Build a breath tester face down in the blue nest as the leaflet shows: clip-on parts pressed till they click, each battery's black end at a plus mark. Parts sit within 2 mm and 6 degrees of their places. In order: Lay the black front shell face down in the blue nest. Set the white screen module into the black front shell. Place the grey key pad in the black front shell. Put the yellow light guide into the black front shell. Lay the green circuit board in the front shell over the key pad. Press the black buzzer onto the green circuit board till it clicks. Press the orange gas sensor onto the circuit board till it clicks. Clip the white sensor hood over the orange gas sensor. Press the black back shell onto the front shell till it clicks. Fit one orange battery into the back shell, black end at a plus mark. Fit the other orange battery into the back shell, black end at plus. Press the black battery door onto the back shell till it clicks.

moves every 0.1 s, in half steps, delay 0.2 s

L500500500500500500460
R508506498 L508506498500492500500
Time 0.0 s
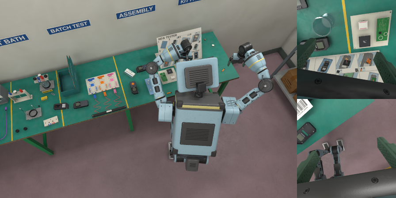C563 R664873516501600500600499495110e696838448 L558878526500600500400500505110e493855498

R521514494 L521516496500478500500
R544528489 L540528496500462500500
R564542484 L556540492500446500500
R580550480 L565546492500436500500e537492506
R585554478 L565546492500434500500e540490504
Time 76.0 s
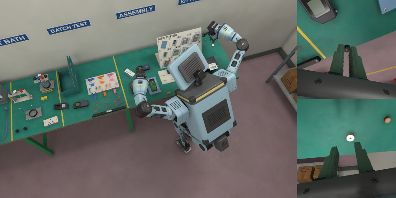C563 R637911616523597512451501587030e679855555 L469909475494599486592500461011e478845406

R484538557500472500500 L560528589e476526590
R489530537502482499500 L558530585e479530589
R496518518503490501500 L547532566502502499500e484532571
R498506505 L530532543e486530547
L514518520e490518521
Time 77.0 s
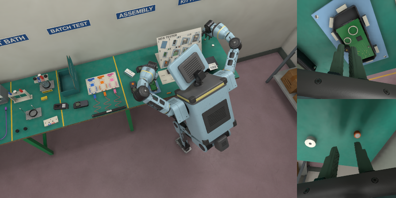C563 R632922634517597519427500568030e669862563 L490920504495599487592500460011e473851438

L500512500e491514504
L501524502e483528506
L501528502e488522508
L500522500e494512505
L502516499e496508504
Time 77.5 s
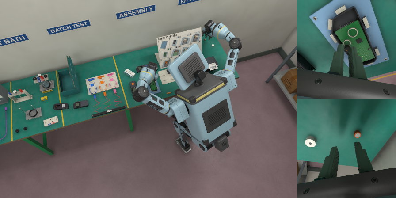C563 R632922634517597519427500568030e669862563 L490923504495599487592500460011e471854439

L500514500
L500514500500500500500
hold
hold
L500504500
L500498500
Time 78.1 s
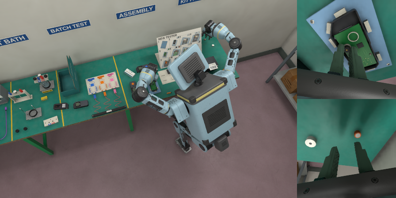C563 R632922634517597519427500568030e669862563 L490926504494599488592500461011e470856439

hold
L500498500500500500506
hold
R499502503 L500496500
R491514513 L500484500
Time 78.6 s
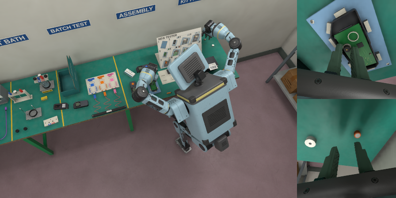C563 R632922634517597519427500568030e669862563 L490926504495599487592500461017e470856439

R483528524 L496470497500500500540
R483534524 L482462487505500497540
R486532521 L465462475509500496539
R490526512 L452468466513500496500
R496522504 L448474463515500495500
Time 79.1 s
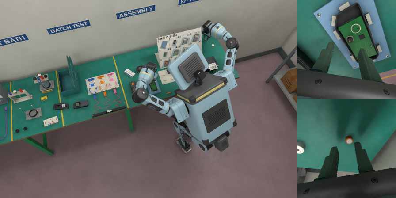C563 R629928639517597519427500568030e664865565 L487919502496599490592500461052e471854436

R501520502 L460482469511500495500
R500520500 L475488481507500496500
R500514500 L487494493
hold
hold
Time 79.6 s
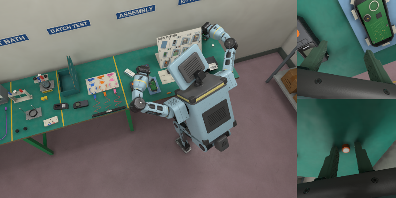C563 R628933640517597519427500568030e662867567 L477914495500600500592500460070e467859419

hold
R502498499
R502494499
hold
R500496500
R500498500500500500480
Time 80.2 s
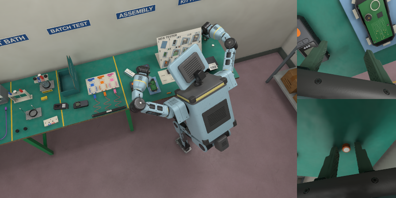C563 R629932640517597519427500568030e662867567 L477914495500600500592500461070e466859419

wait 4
R500500500500500500496
R500500500500500500505
hold
hold
R501482497
R501460493500502500500
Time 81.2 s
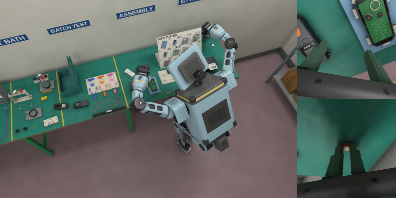C563 R629932640517597519427500568014e662867567 L477914495500600500592500461070e467859419

R504436480500508500500
R507420465499514498500
R512414452499518498500
R514416444500520500500
R514418439498524501500
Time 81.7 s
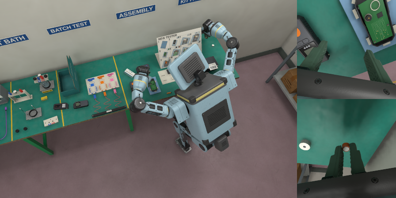C563 R629919636519597518431500572014e664861564 L477914495500600500592500461070e467859419

R515418436498524501500
R515420436497524499500
R515420436497524499500
R513418436498524501500
R513418436500524500500
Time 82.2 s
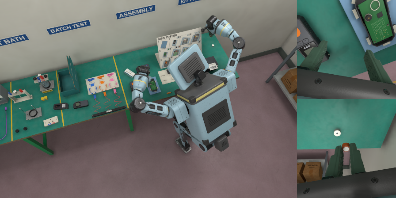C563 R633897620522597514448500585014e672851555 L477914495500600500592500461070e467859419

R513420437499524498500
R514424439497524499500
R511438450498518501500
R507456465500512500500
R504476480499508498500
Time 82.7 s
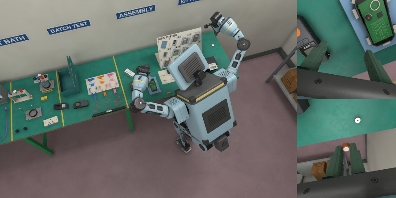C563 R637875603525597508468500595014e676842545 L477914495500600500592500461070e467859419

R502488490500506500500
R501494497500502500500
hold
R500500500
hold
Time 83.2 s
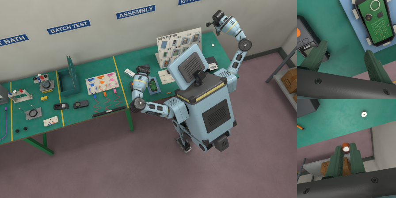C563 R638868597525597506475500597014e676839542 L477914495500600500592500461070e467859419

hold
B500504507
B500510518
B499518530
B499524541
B499529550
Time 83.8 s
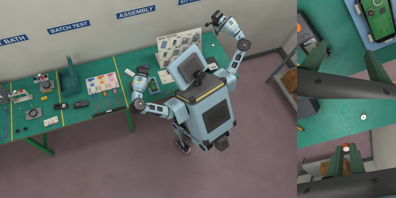C563 R633868597525597507473500596014e672840543 L475914491500600500593500463070e465859414

B498532556
B498533558
B498533558
B498531555
B498528549
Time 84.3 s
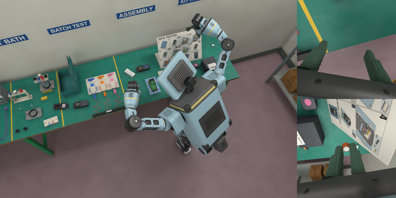C563 R589868589524597512455500589014e638839543 L454914455500600500598500481070e460859379

B499523540
B499516529
B499509517
B500504508
B502505511
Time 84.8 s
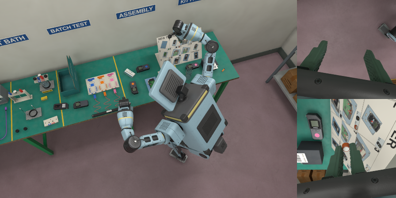C563 R553868575521596516441500580014e609839538 L442914420500600500600500498070e460859346

B505512523
B508520537
B510527548
B511531556
B511534560
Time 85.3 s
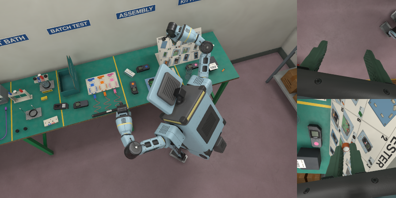C563 R537868569519597517435500576014e595840536 L438914406500600500600500505070e461859333

B511534561
B511532559
B510529553
B508524544
B506517532
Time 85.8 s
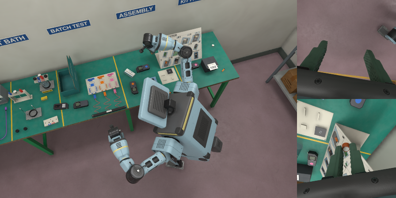C563 R489868542516596521420500560014e553839524 L428914362500600500596500527070e468859296

B503510519
hold
hold
hold
hold
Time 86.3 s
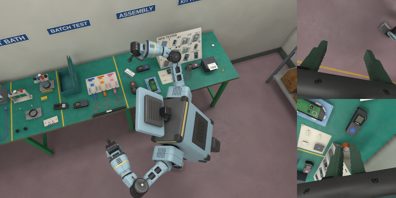C563 R469868526514596523414500551014e535839514 L427914340500600500593500537070e474859279

hold
hold
hold
R507514496500504500500
R515532490500510500500
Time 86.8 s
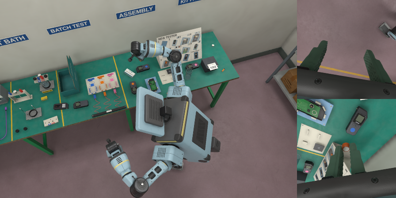C563 R470868527513597522414500551014e535839515 L428914341500600500593500537070e474859280

R526552485500518500500
R534568479500522500500
R538578474500526500500e539510516
R540582473497528499500e539508512
R542582472497528499500
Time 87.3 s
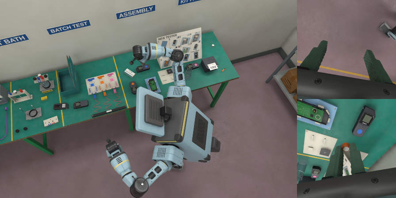C563 R475879523515596521420499561014e541843519 L428914341500600500593500537070e474859280

R542584472499528498500
R540584473500528500500
R540584473500526500500
R538582474500526500500
R536580478500524500500
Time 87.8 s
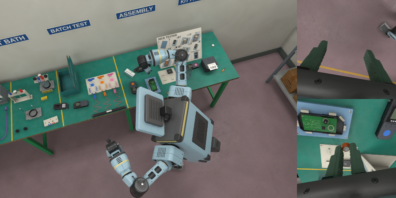C563 R486901516521596516439500579014e550848524 L427914341500600500593500537070e474859280

R525566483498518501500
R515548490498510501500
R507524496500504500500
hold
hold
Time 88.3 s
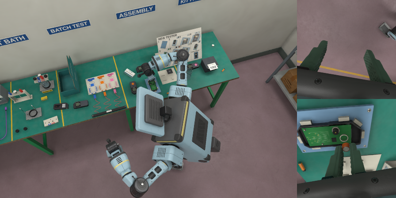C563 R494920510522597512454500589014e553855529 L428914341500600500593500537070e474859280

hold
hold
R502514499
R504528498499502498500
R503528501
R500522500500500500500
